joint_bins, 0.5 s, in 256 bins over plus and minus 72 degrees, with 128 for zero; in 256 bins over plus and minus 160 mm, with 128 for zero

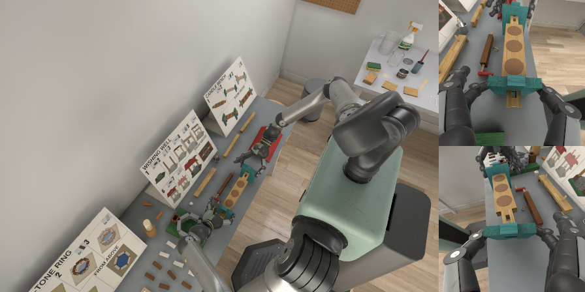R joints 43 67 -96 88 -15 34 121, 399 -254 90, 12 80 -58, 98 -18 -4, 74, tips 0 -50 145, 23 77 145, 0 43 146, -23 84 143. L joints 14 25 -36 79 -64 -3 93, 405 1 70, -5 -82 -57, -100 4 2, 75, tips 0 51 144, 23 -78 145, 0 -42 143, -23 -78 145. Torso joints 903. Base. Camera 176 466 1295, 29 -52 -81, -86 -50 1

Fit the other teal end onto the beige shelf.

137 128 126 135 115 115 123 120 128 128 128 128 128 128 128 128 128 128 128 128 128 128 128 128 128 128 128 121 128 128 128 128 128 128 128 128 128 128 128 128 128 128 128 128
